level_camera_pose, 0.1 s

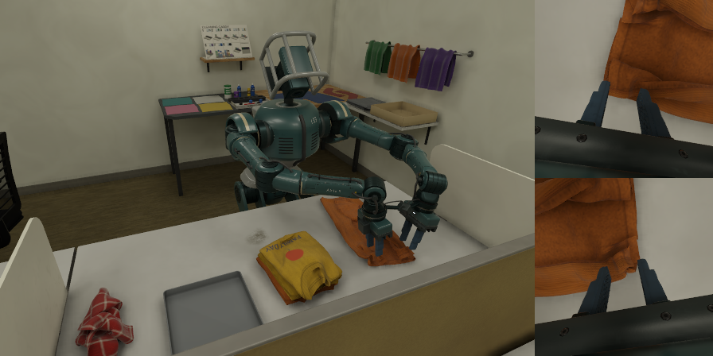R 329 647 786, 16 99 3, 29 -2 -96, 36. L 445 649 816, -17 98 -5, -28 0 96, 36. Base. Camera 706, 0 46 89, 100 0 0
R582662447516599503529498404036 L611662454483598495472500596036 B500500500

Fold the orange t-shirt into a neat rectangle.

R582662447516599504528499404036 L611663453483598496472499596036
